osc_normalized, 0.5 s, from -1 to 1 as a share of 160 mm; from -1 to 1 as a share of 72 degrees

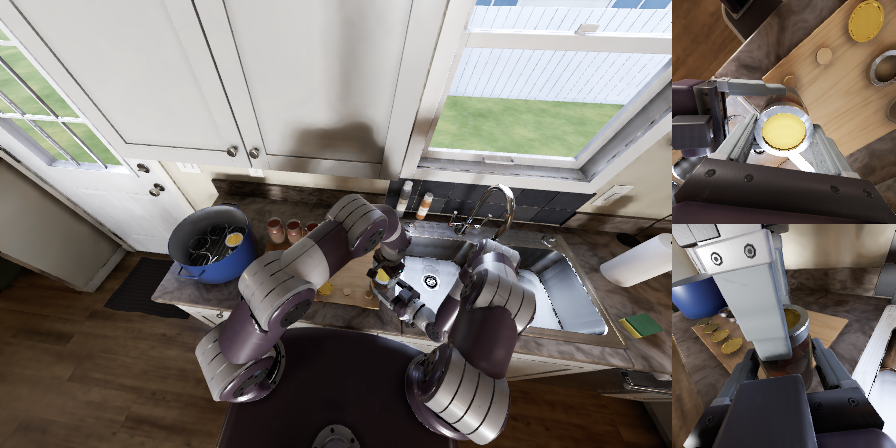R 381 -126 116, 68 68 -26, 71 -71 0, 75. L 393 -116 161, 0 0 -100, 77 64 0, 71. Base. Camera 19 7 899, 62 8 -78, 12 -99 0

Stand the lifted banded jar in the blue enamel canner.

[0.000, 0.000, 0.000, 0.000, 0.000, 0.000, -0.36, 0.001, 0.003, -0.002, 0.001, -0.004, -0.683, -0.07, 0.000, 0.000, 0.000]
